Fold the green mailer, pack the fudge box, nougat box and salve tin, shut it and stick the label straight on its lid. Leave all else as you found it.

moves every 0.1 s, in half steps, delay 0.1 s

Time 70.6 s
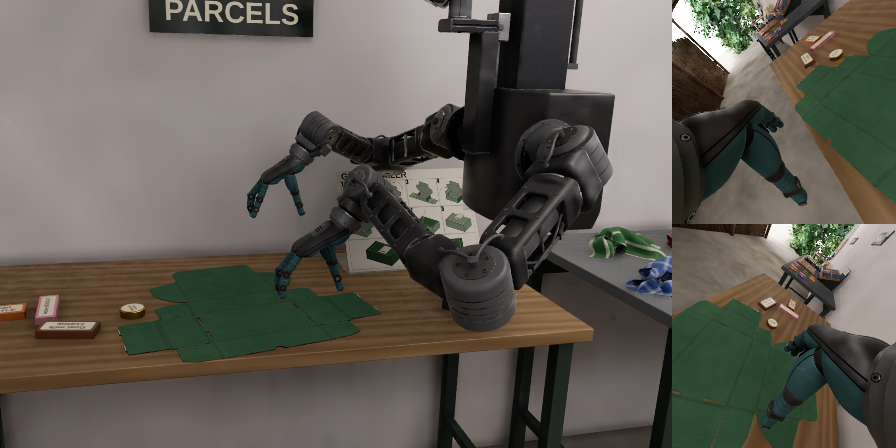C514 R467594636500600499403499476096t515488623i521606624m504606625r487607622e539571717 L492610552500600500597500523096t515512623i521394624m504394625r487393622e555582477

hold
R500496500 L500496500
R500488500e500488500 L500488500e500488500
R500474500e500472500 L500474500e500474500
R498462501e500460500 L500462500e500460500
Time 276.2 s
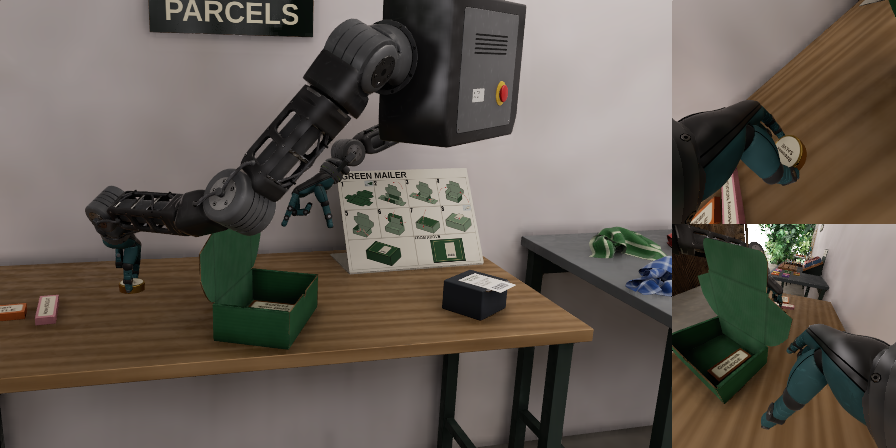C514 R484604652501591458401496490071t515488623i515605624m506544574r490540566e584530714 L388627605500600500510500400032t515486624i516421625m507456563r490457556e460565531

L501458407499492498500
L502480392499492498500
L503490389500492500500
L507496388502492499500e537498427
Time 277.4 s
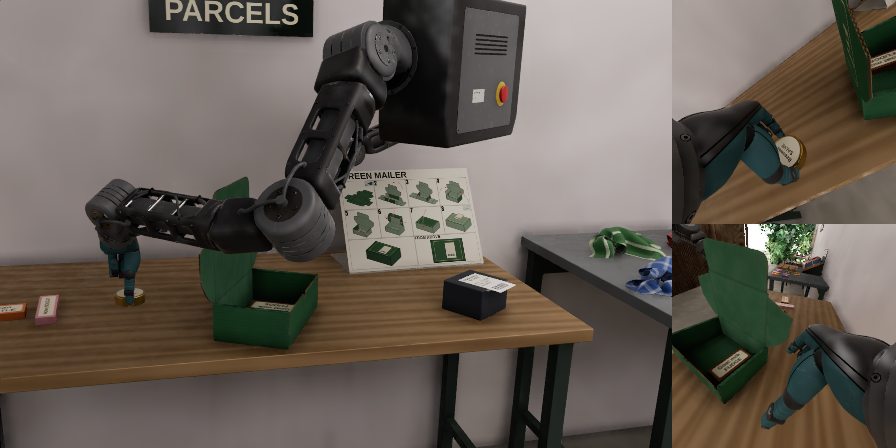C514 R484604652501591458401496490071t515488623i515605624m506544574r490540566e584530714 L407615549500600500528500404032t515486624i516421625m507456563r490457556e490560484

L609502474500490500500
L609502481499492498500
L610502489499492498500
L609502506500490500500
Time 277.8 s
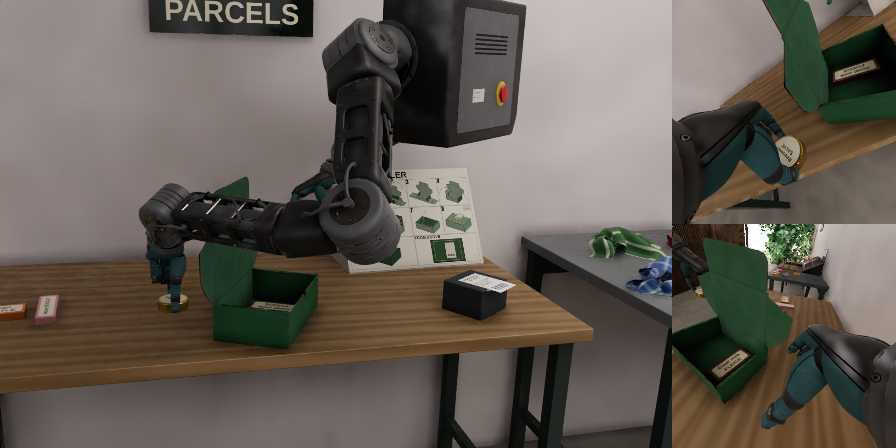C514 R484604652501591458401496490071t515488623i515605624m506544574r490540566e584530714 L429614543500600500535500406032t515486624i516421625m507456563r490457556e514558478

L607504525500490500500t502479496m500499500
L597504550501488497500e589496527
L580504570501488497500e573510541
L562504591500490500500e551526553
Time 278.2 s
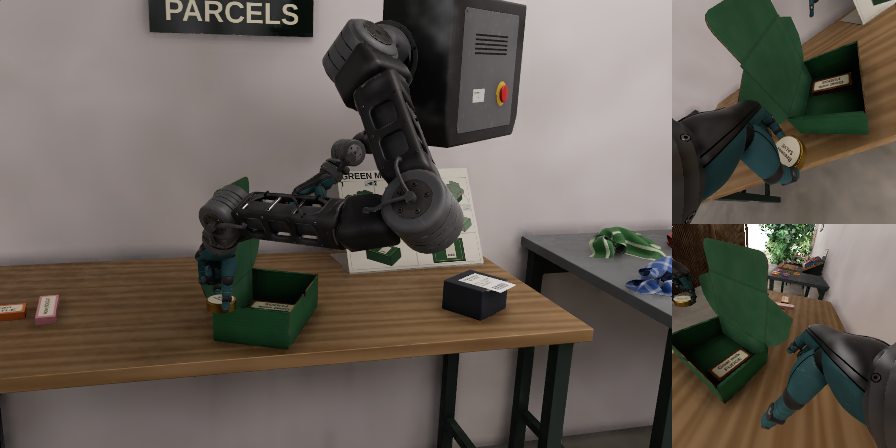C514 R484604652501591458401496490071t515488623i515605624m506544574r490540566e584530714 L451615547500600500543500409033t516486624i516421625m507455563r490457556e535555480

L546504601500490500500e521530546
L531502608500490500500e494536540
L524502610500492500500e476540535
L520504611500492500500e467544540
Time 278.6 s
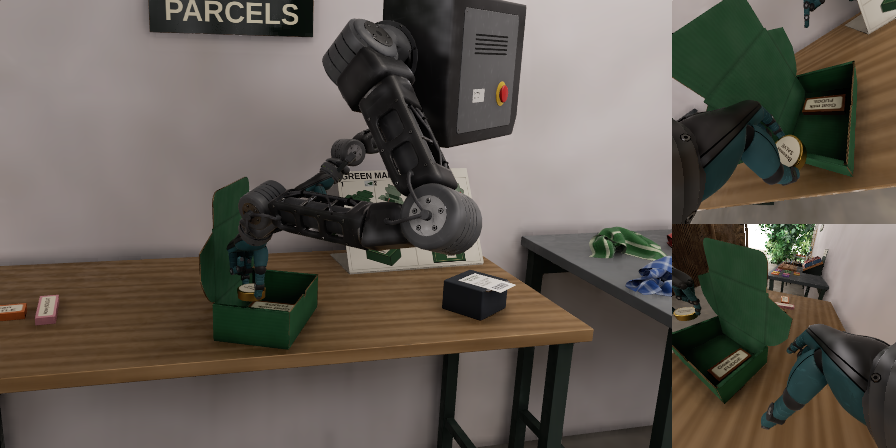C514 R484604652501591458401496490071t515488623i515605624m506544574r490540566e584530714 L461616567500600500550500413033t516486624i516421625m507455563r490457556e541561490

L518504604502492499500e469544546
L511502566e484528535
L504500524e495510516
Le499500503
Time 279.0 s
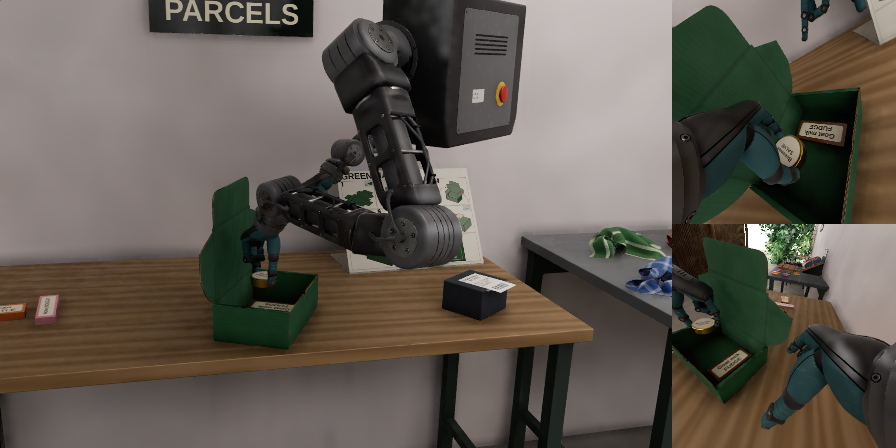C514 R484604652501591458401496490071t515488623i515605624m506544574r490540566e584530714 L465616587500600501554501416033t516485624i516420625m507455563r490457556e536569499

hold
L500500500
hold
hold
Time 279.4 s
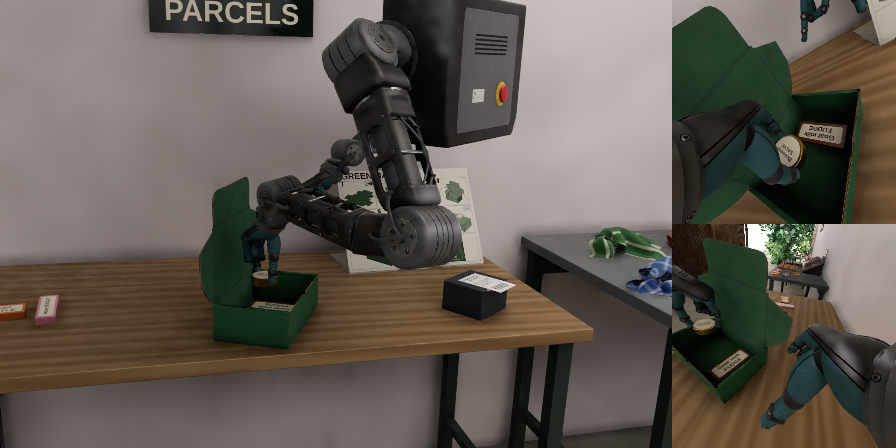C514 R484604652501591458401496490071t515488623i515605624m506544574r490540566e584530714 L465616588500600501554501416033t516486624i516421625m507455563r490457556e536569499

hold
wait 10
L498532494498500501500
L495564491
L497580491
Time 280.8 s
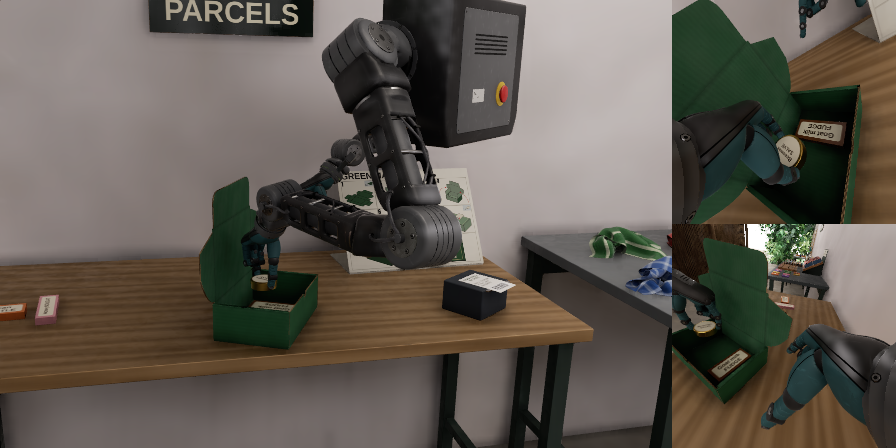C514 R484604652500591458401496490071t515488623i515605624m506544574r490540566e584530714 L465621587500600500554500416033t516486624i516421625m507455563r490457556e536569499

L499578496
L499578498
L500572500
L500556500
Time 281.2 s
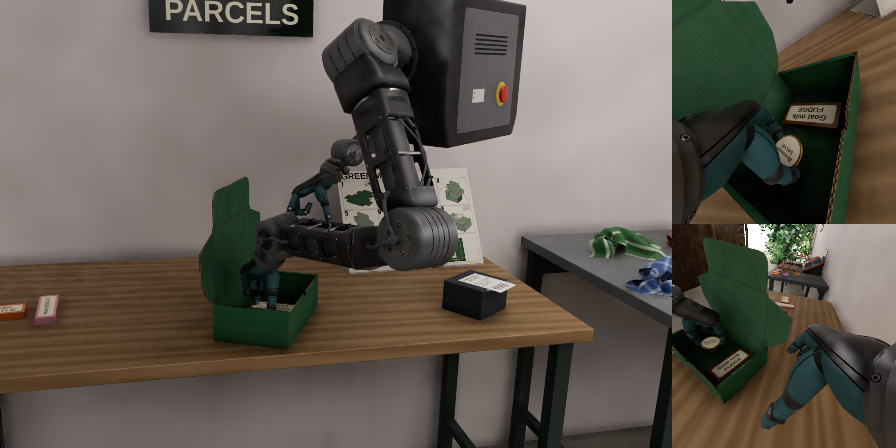C514 R484604652501591458401496490071t515488623i515605624m506544574r490540566e584530714 L464637586500600500554500416033t516486624i516421625m507455563r490457556e535570499

L500536500t501484498i501516498
L500518500t500495500i500505500
Lt500501500i500499500
L501504497498500501500t500503500i500497500
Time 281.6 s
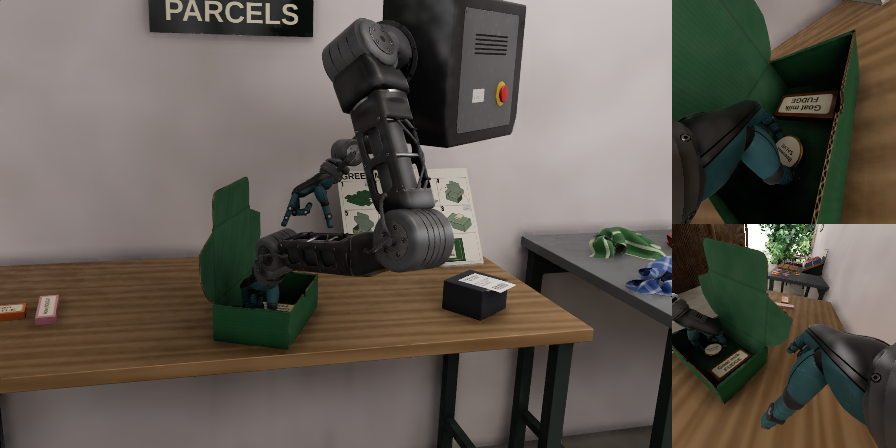C514 R484604652500591458401496490071t515488623i515605624m506544574r490540566e584530714 L464643586500600500554500416034t516487624i515420626m507455563r490457556e533571500

Lt500504500i500495500
Lt500512500i500488500m500501505r500502504
Lt500510500m500500506r500501505
Lt500506500i500495500m500500506r500501505
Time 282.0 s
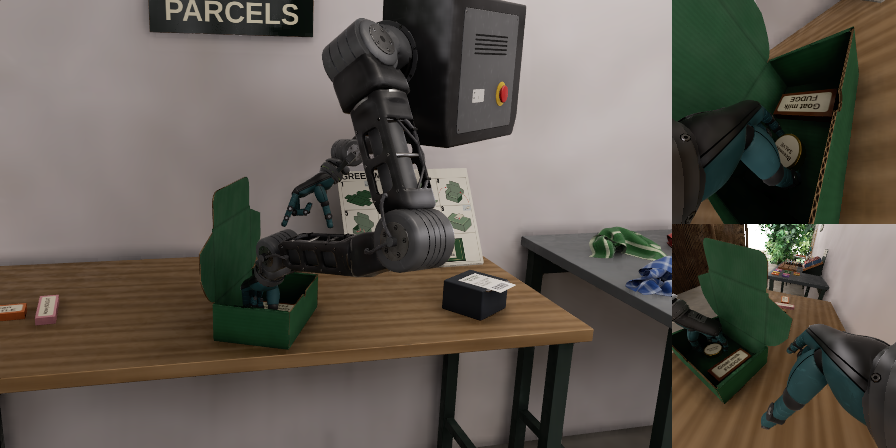C514 R484604652501591458401496490071t515488623i515605624m506544574r490540566e584530714 L464644586500600500554500416042t516492625i515414626m507455564r490458557e533571500

Lm500500506r500501506
hold
Lm500501504
hold
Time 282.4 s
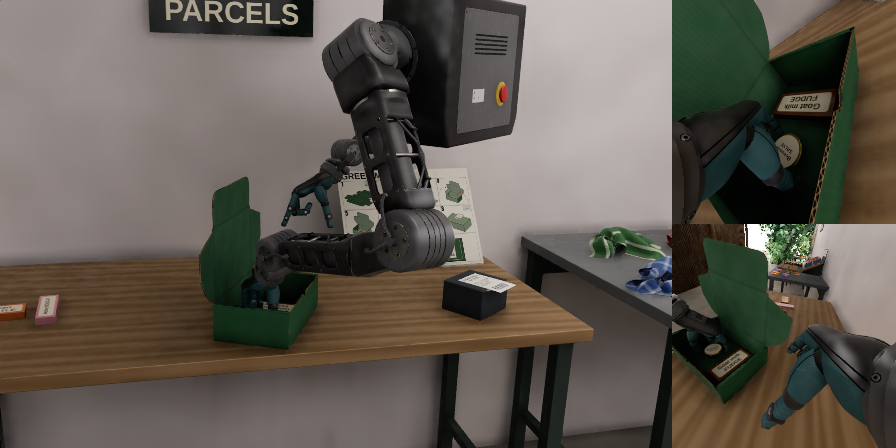C514 R484604652500591458401496490071t515488623i515605624m506544574r490540566e584530714 L464644586500600500554500416051t516498625i515409626m507456573r490460565e534571500

Lr500500501
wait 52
L501464502
L501428502
L498404501
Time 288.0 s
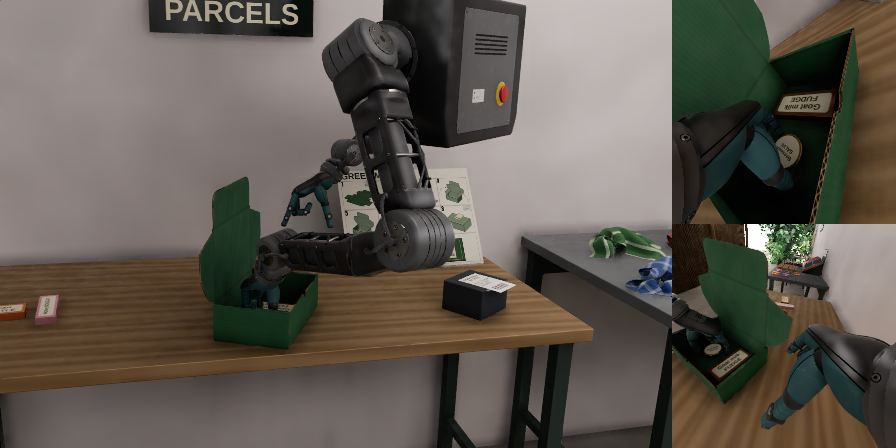C514 R484604652500591458401496490071t515488623i515605624m506544574r490540566e584530714 L464641586500600500554500416050t516498625i515409626m507456574r490460566e534571500

L499402496t500495500i500504500e509490489
L496410476500496500500t500499500i500501500e515484482
L492428450500490500500t500492500i500507500m500500499r500500499
L486456420500484500500t500496500i500503500m499500500r501500500
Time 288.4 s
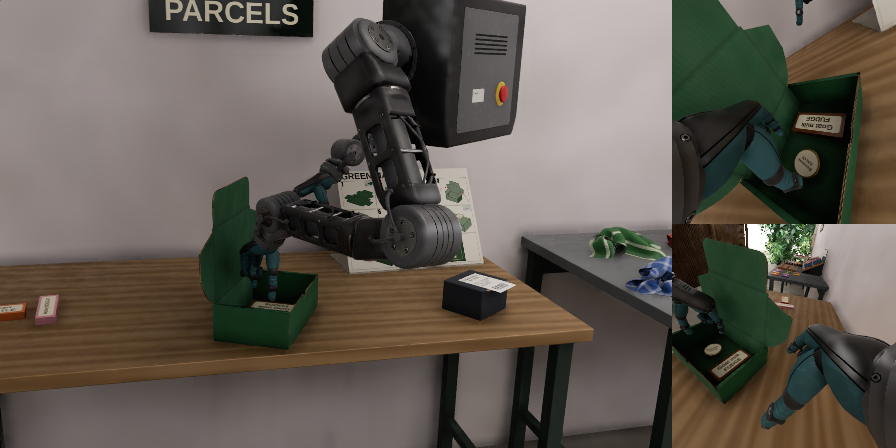C514 R484604652500591458401496490071t515488623i515605624m506544574r490540566e584530714 L464622584499600500555500416046t516495625i515411626m507456574r490460566e536568497

L482480401500480500500i500503500r500500501
L481494391500478500500t500497500i500504500m500500501r500500501
L476496390500476500500
L463496396500474500500t500496500e525460475
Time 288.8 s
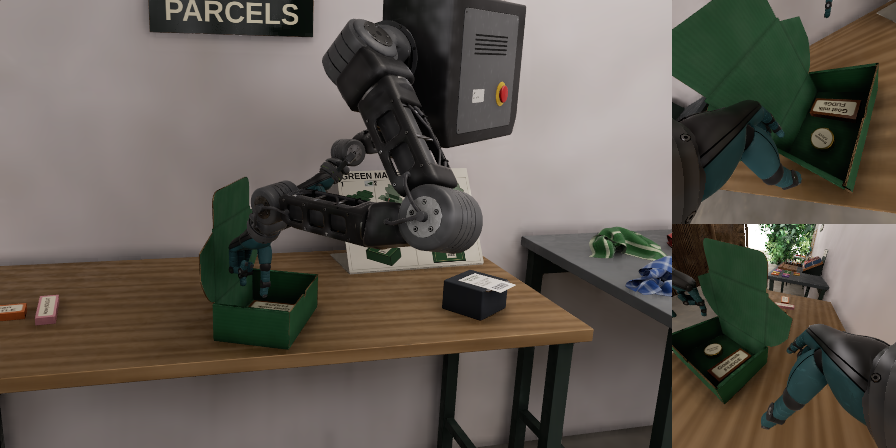C514 R484604652500591458401496490071t515488623i515605624m506544574r490540566e584530714 L461616565500600500565500424040t516491625i515415626m506456574r490460567e542558487

L448496406500472500500t500495500i500505500m500500499r500500499e511480488
L428496423500470500500t500487499i501512499m500500497r500500497e488508502
L409496442498470501500t500498500i500503500m499500500r500500499
L395496469498470501500t499503500i499497500m500500501r500500501
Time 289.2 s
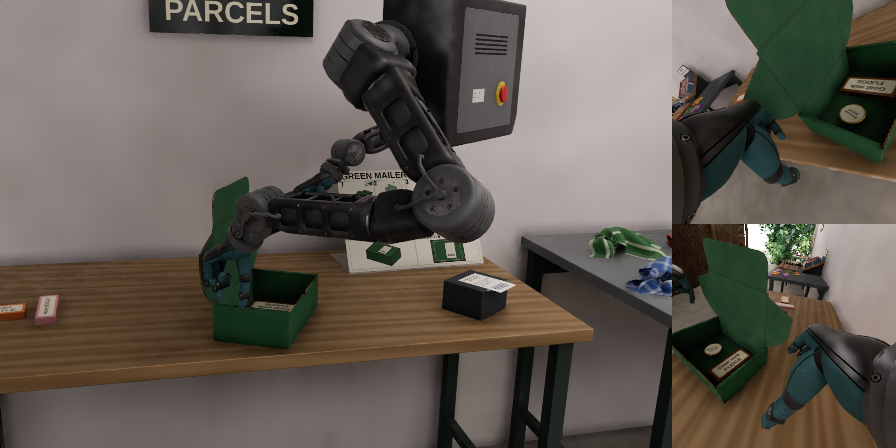C514 R484604652500591458401496490071t515488623i515605624m506544574r490540566e584530714 L451615546500600500579500439030t516484624i516423626m506456573r490460565e544553483

L390498492498472501500i499493500
L389498509501474502500r500500501
L389498516501476502500
L389498522498478501500
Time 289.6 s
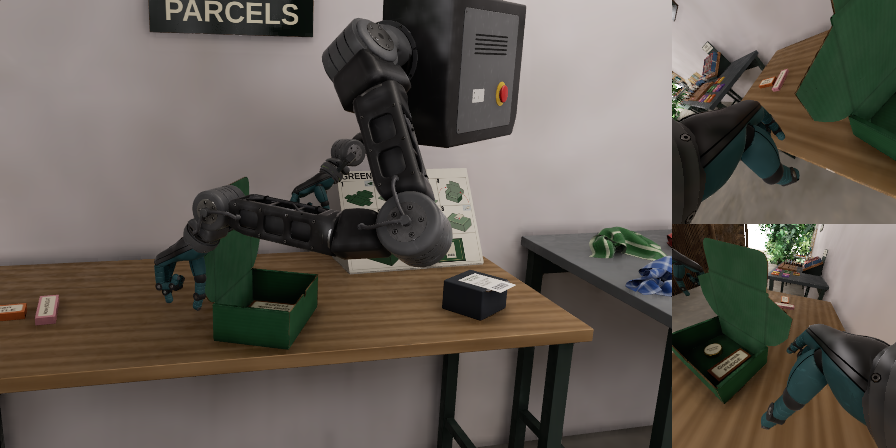C514 R484604652500591458401496490071t515488623i515605624m506544574r490540566e584530714 L428615542500600500590500456034t515487625i515420625m506456574r490460566e530566490

L391498528498478501500
L392498531498476501500
L396500537501476502500
L399500544501478502500
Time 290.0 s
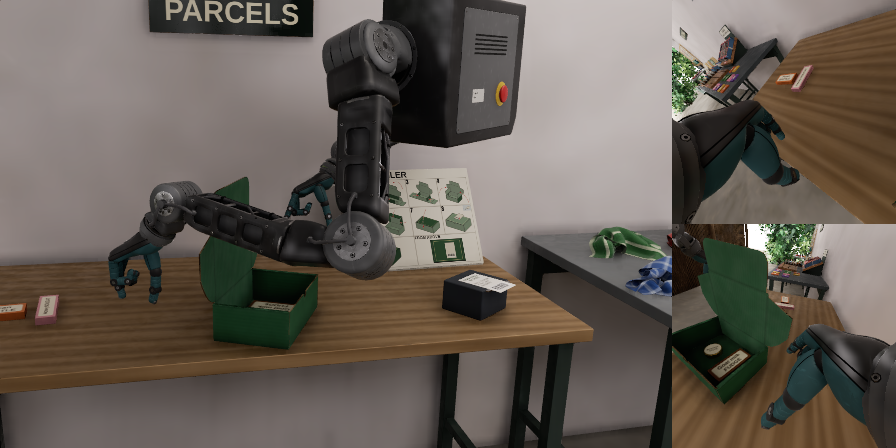C514 R484604652500591458401496490071t515488623i515605624m506544574r490540566e584530714 L406614547500600500596500471034t515487624i515419625m506456574r490460566e510575501

L401500550499478503500
L405498557498476501500
L414498558500478500500
L446498541501486502500
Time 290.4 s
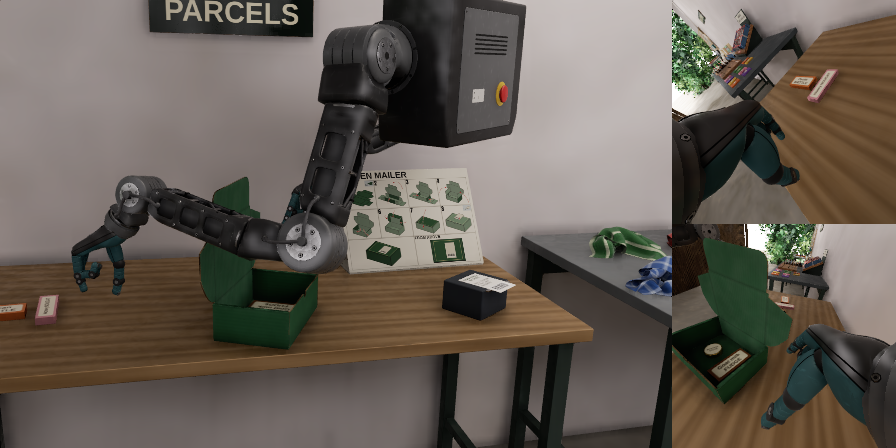C514 R484604652500591458401496490071t515488623i515605624m506544574r490540566e584530714 L385614557500600500599500487034t515487624i515419625m506456574r490460566e491578517

hold
hold
hold
L498500501
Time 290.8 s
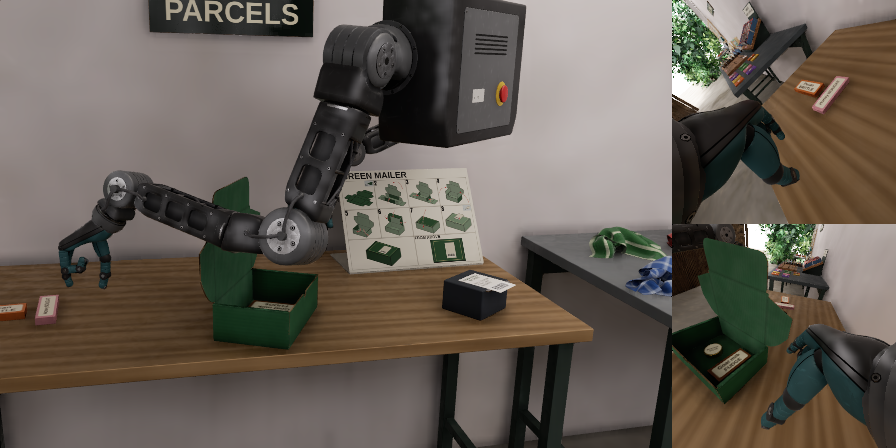C514 R484604652501591458401496490071t515488623i515605624m506544574r490540566e584530714 L378614562500600500600500493034t515487624i515419625m506456574r490460566e484578524

L499500498
R501502497500498500500 L504502494 B501501498
L509500489500498500500 B502502495
R503500495500496500500 L511500484500496500500 B503504492
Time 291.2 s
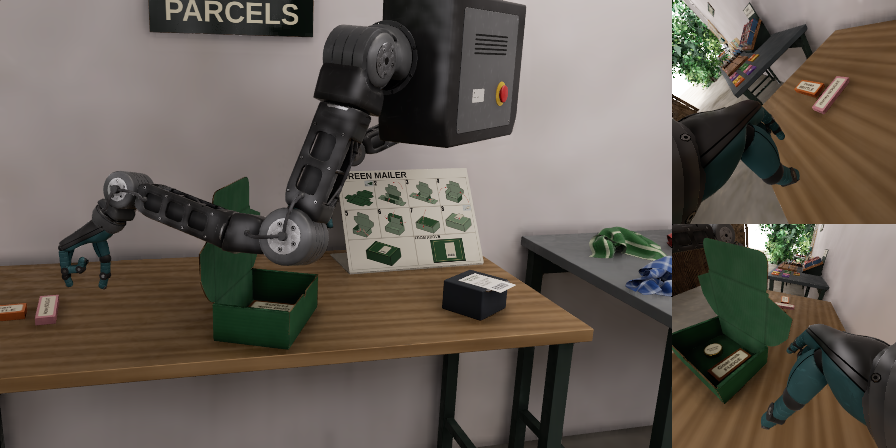C514 R484604652501591458401496490071t515488623i515605624m506544574r490540566e584530714 L378614562499600500600501493034t515487624i515419625m506456574r490460566e485578523

R504498492500496500500 L517500475500494500500 B504506489
R504500488500494500500 L523500469500494500500 B506508486
R504500488500492500500 L526500464499494498500 B508509483
R503500491500492500500e491492503 L528500463500494500500 B508510481
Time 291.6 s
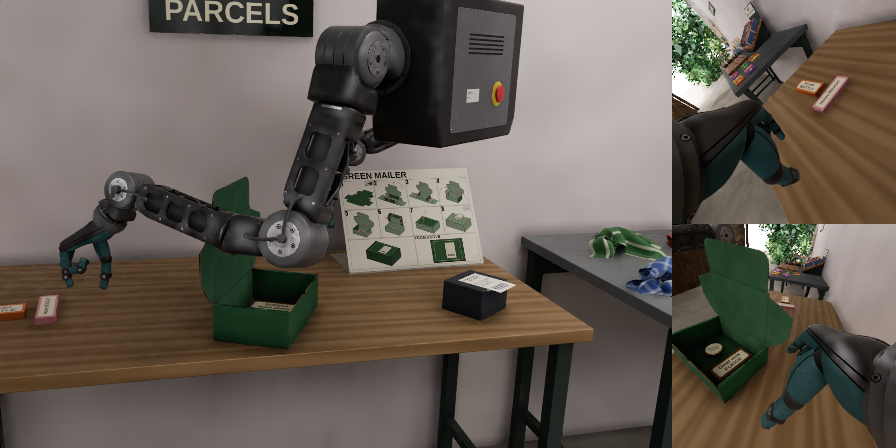C514 R484604652501591458401496489071t515488623i515605624m506544574r490540566e585529712 L379614562499600500600501494034t515487624i515419625m506456574r490460566e484579522

R505500490500492500500 L531500460500492500500 B508511479
R508500485499492498500 L537502454500490500500 B509512478
R506500485499490498500 L537500454500490500500 B510513477
R503498489500490500500 L535500455500492500500 B509513476
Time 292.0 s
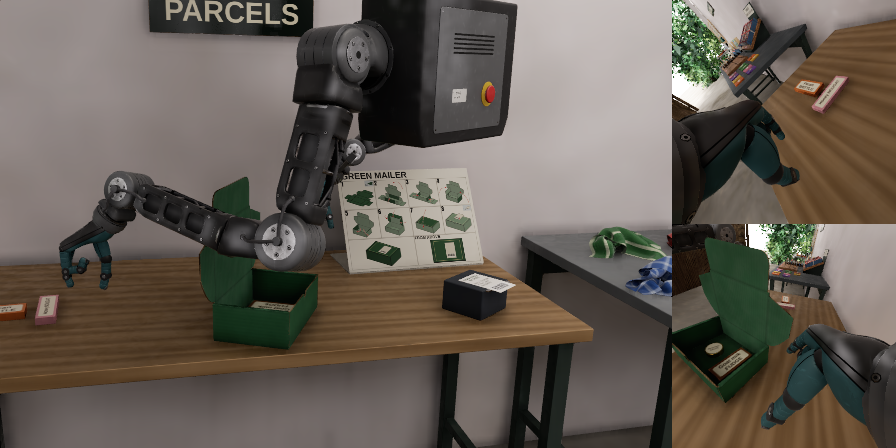C514 R484605652501591458401496490071t515488623i515605624m506544574r490540566e585528709 L378615562499600500600501494034t515487624i515419625m506456574r490460566e483579520

R507500489500490500500 L535500455499492498500 B508513476
R509502489500492500500 L536502456499490498500 B508513477
R506500492500492500500 L534500461500490500500 B508512479
R502498493500492500500 L529498465500492500500 B507512480
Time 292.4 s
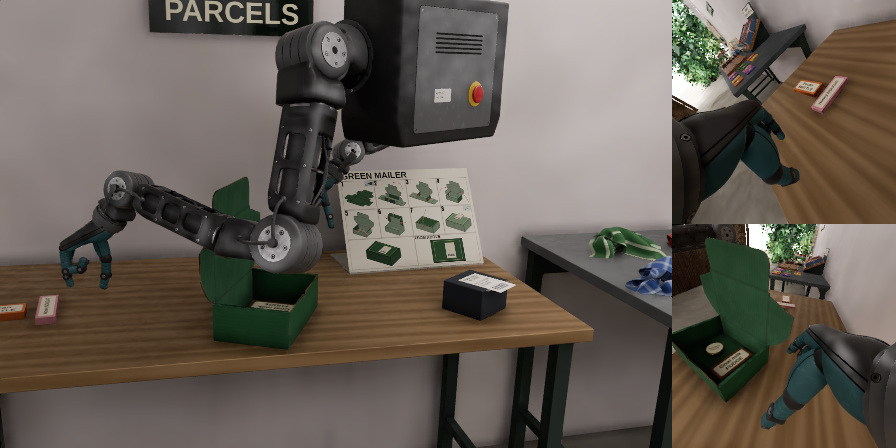C514 R485605652501591458401496490071t515488623i515605624m506544574r490540566e587528705 L378615562500600500600500493034t515487624i515419625m506456574r490460566e482579518

R504500492500492500500 L527500468500494500500 B506511482
R506502492498494501500 L524502471500494500500 B505509485
R503500497500496500500 L518500477 B504507488
R504500499500496500500 L514500485500496500500 B503505491
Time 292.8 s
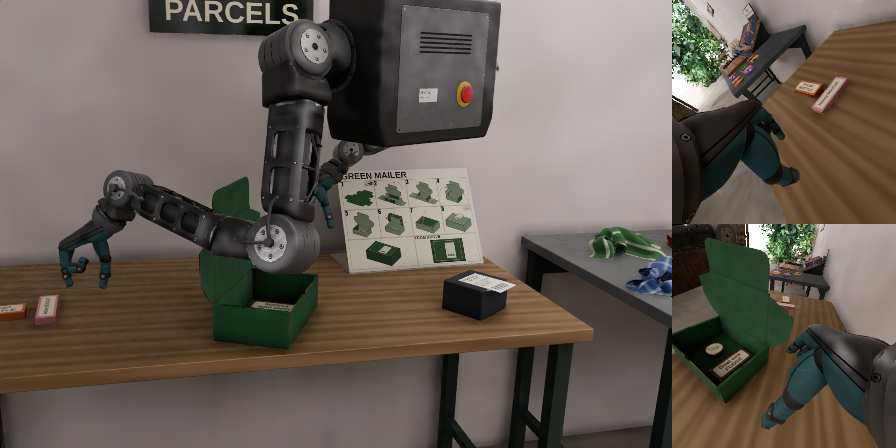C514 R484604652501591458401496489071t515488623i515605624m506544574r490540566e588528701 L378614563499600500600501493034t515487624i515419625m506456574r490460566e481579516

L509502489 B502503494
hold
hold
L502500499
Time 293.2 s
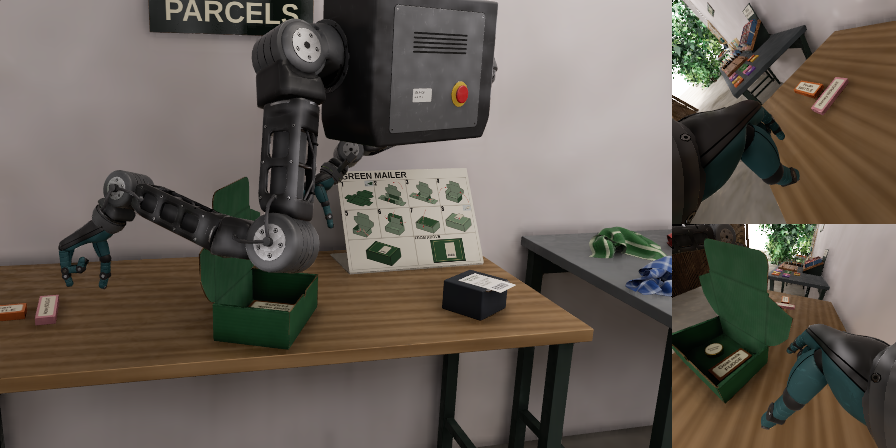C514 R484604652501591458401496490071t515488623i515605624m506544574r490540566e589528700 L378614563499600500600501493034t515487624i515419625m506456574r490460566e480579516

hold
hold
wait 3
Le489492478
Le474480452
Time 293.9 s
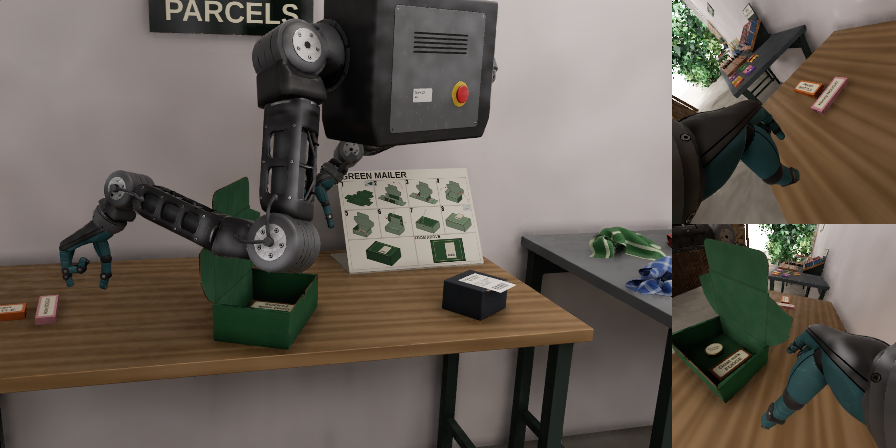C514 R484604652501591458401496490071t515488623i515605624m506544574r490540566e588528700 L378615563499600500600501493034t515487624i515419625m506456574r490460566e481579516

Le462470435
Le456464432
Le453460435
Le453456440
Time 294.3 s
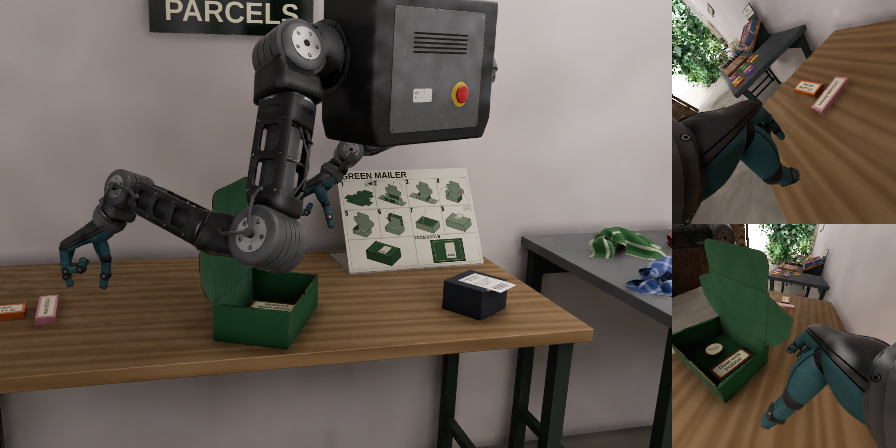C514 R484604652501591458401496490071t515488623i515605624m506544574r490540566e588528700 L378615563499600500600501493034t515487624i515419625m506456574r490460566e474573504

Le450452445
Le448448450
Le447446454
Le446444459
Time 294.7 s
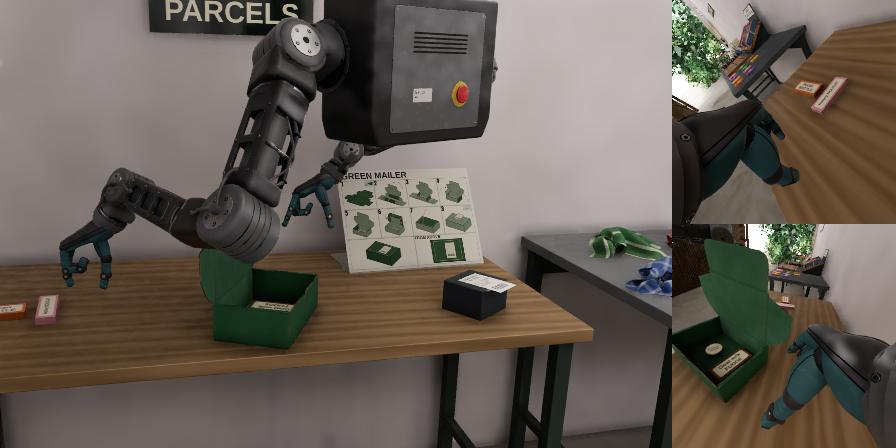C514 R484604652501591458401496490071t515488623i515605624m506544574r490540566e589528700 L378615563499600500600501493034t515487624i515419625m506456574r490460566e464563492

Le457456472
hold
hold
hold
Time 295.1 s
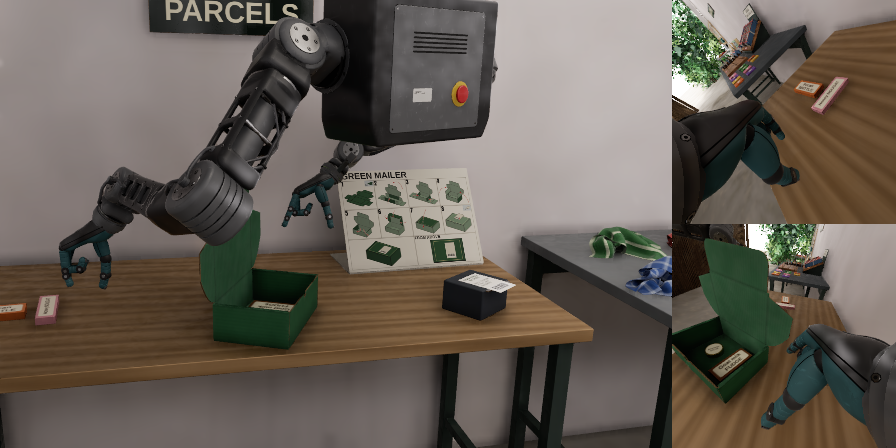C514 R484604652501591458401496490071t515488623i515605624m506544574r490540566e588528700 L378615563499600500600501493034t515487624i515419625m506456574r490460566e456555487

hold
hold
hold
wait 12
L468502532500490500500
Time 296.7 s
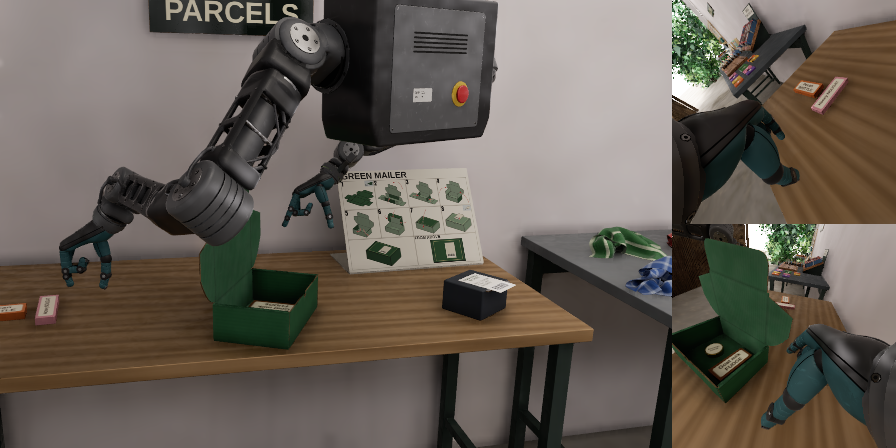C514 R484604652501591458401496490071t515488623i515605624m506544574r490540566e588528700 L378615563499600500600501493034t515487624i515419625m506456574r490460566e456555487

L437504563500482500500
L419502586500478500500
L422502583500478500500e432536607
L423504578500478500500e438528611
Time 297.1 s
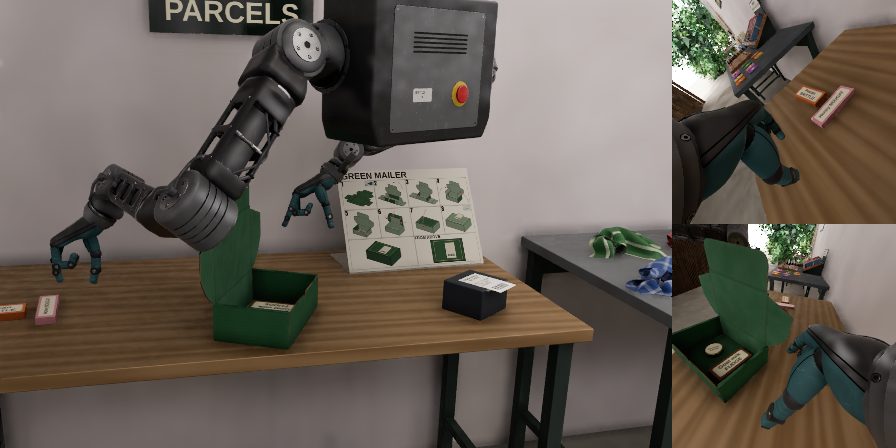C514 R484604653501591458401496490071t515488623i515605624m506544574r490540566e588528700 L368615573500600500600500504034t515487624i515419625m506456574r490460566e447562500

L421504579500476500500e446520617
L421504581500476500500
L423504580501478502500
L423504580501478502500
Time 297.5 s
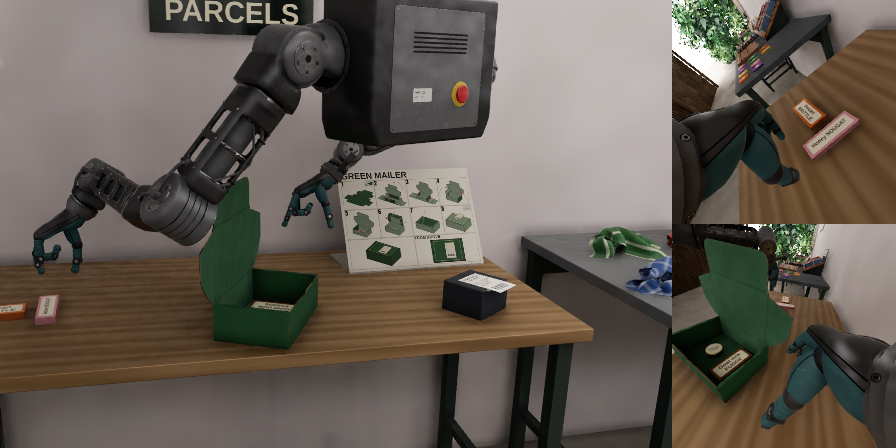C514 R484604653501591458401496490071t515488623i515605624m506544574r490540566e588528700 L352616590501600500598499520034t515487624i515419625m506456574r490460566e434566524

L428504575501480502500
L454502551501486502500
L483502518
hold
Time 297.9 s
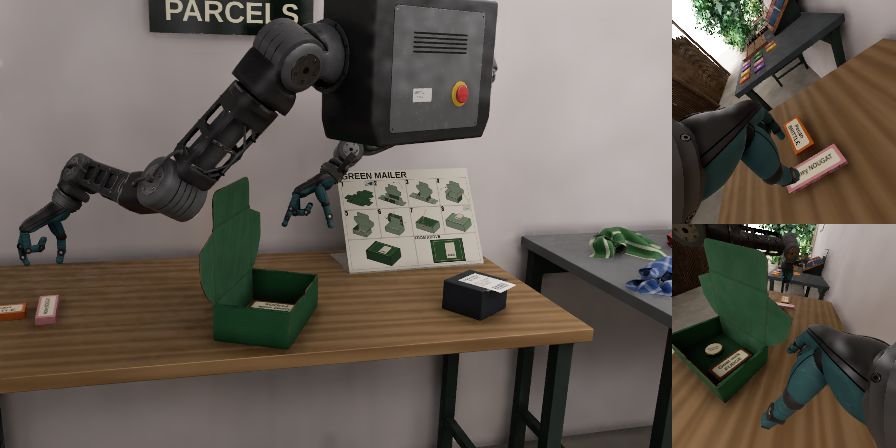C514 R484604653501591458401496490071t515488623i515605624m506544574r490540566e589528700 L338617605500600500594500533034t515487624i515419625m506456574r490460566e427563548

hold
hold
hold
hold
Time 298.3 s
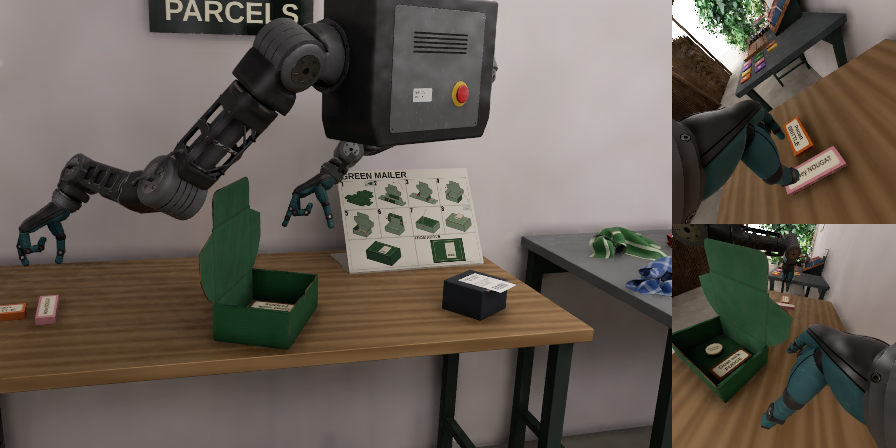C514 R484604653501591458401496490071t515488623i515605624m506544574r490540566e588528700 L338617605500600500594500534034t515487624i515419625m506456574r490460566e427563548

hold
hold
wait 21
L502542499
L504582499
